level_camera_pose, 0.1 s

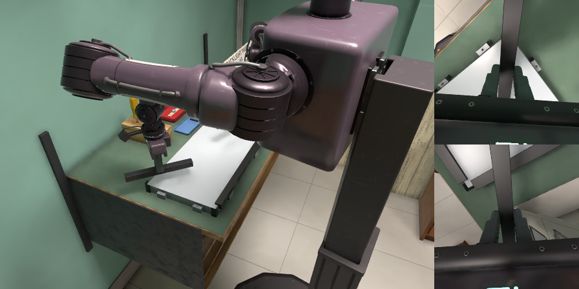R 141 629 1112, -1 100 0, -68 -1 74, 21. L -193 661 784, 0 100 0, -35 -1 94, 21. Base. Camera 755, -1 59 81, 100 1 0
R535657528499600500432499574021 L452665446500600500465499594021 B500500500

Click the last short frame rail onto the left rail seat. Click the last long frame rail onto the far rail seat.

R526658519499600500433499575000 L454665443500600500477500597000
